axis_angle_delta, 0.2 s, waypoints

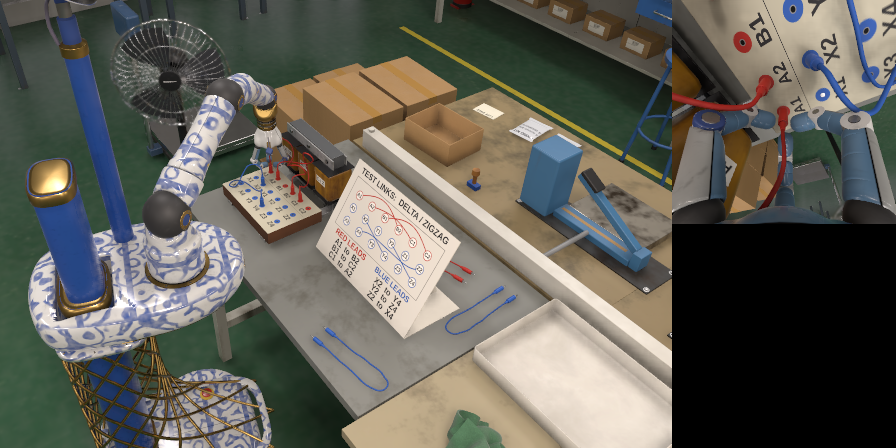R 407 479 84, 1 0 -100, -77 64 -1, 19, tips 0 -19 132, 13 9 130, -14 10 131. Base. Camera 64 -1267 1359, 23 72 -65, 95 -30 1

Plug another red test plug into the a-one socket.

position: 0.0 0.0 3.8; rotation: -0.76 0.62 -0.20 0.1; gripper: 2.8; thumb: 0.0 -0.3 0.0; index: 0.4 0.2 0.1; middle: -0.6 0.2 0.1
base: 0.0 0.0 0.0
